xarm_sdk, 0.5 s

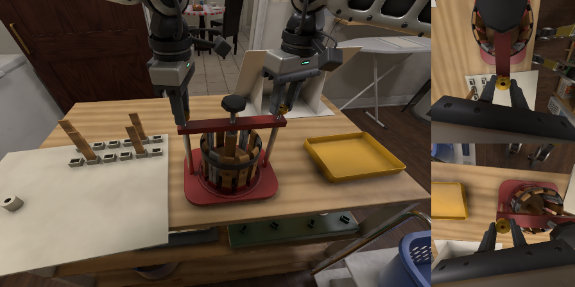R 490 -108 234, 0 0 -100, -49 87 1, 29. L 441 111 234, 0 0 -100, -100 3 0, 29. Base. Head 5 44. Camera 122 7 463, 71 7 -70, 10 -100 0
right.set_servo_cartesian([489.7, -108.3, 234.4, 179.6, -0.1, -150.5])
right.set_gripper_position(223)
left.set_servo_cartesian([440.9, 110.8, 234.3, -179.9, -0.1, -91.7])
left.set_gripper_position(223)
base.move(0.0, 0.0, 0.0)
head.move(5.5, 44.1)

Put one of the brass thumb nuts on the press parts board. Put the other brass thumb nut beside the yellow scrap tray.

right.set_servo_cartesian([469.5, -151.5, 245.9, 179.7, 0.0, -158.6])
right.set_gripper_position(0)
left.set_servo_cartesian([414.0, 148.8, 246.7, -179.9, 0.0, -98.3])
left.set_gripper_position(0)
head.move(5.6, 44.1)
